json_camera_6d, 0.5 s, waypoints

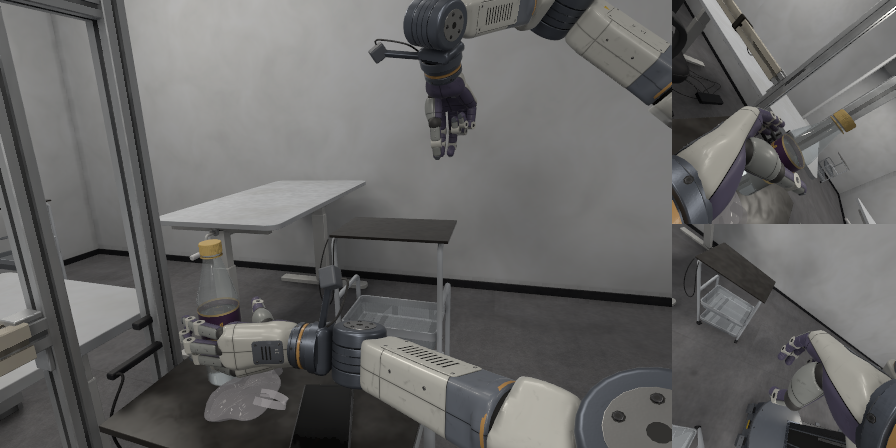R 195 -135 743, 5 97 24, 48 -23 84, 44, tips 15 17 124, 24 77 126, 6 76 125, -10 40 66, -21 39 59. L -170 135 608, -58 -18 79, 81 -19 55, 93, tips 15 9 124, 20 -99 126, 4 -99 125, -13 -100 121, -27 -101 104. Base. Camera 1074, -6 -97 -24
{"right": {"position": [0.195, -0.135, 0.743], "rotation": [-0.873, -0.071, 0.482, 0.485, -0.233, 0.843], "gripper": 0.044, "thumb": [0.015, 0.017, 0.124], "index": [0.024, 0.077, 0.126], "middle": [0.006, 0.076, 0.125], "ring": [-0.010, 0.040, 0.066], "little": [-0.021, 0.039, 0.059]}, "left": {"position": [-0.170, 0.135, 0.608], "rotation": [-0.054, -0.965, -0.256, 0.811, -0.192, 0.552], "gripper": 0.093, "thumb": [0.015, 0.009, 0.124], "index": [0.020, -0.099, 0.126], "middle": [0.004, -0.099, 0.125], "ring": [-0.013, -0.100, 0.121], "little": [-0.027, -0.101, 0.104]}, "base": [0.000, 0.000, 0.000]}

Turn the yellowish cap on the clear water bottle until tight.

{"right": {"position": [0.195, -0.136, 0.743], "rotation": [-0.873, -0.071, 0.482, 0.485, -0.234, 0.843], "gripper": 0.045, "thumb": [0.015, 0.017, 0.124], "index": [0.024, 0.076, 0.126], "middle": [0.006, 0.076, 0.125], "ring": [-0.010, 0.040, 0.066], "little": [-0.021, 0.039, 0.059]}, "left": {"position": [-0.125, 0.125, 0.543], "rotation": [-0.051, -0.965, -0.258, 0.814, -0.190, 0.550], "gripper": 0.090, "thumb": [0.015, 0.006, 0.125], "index": [0.021, -0.099, 0.126], "middle": [0.004, -0.100, 0.125], "ring": [-0.013, -0.100, 0.122], "little": [-0.028, -0.104, 0.102]}, "base": [0.000, 0.000, 0.000]}
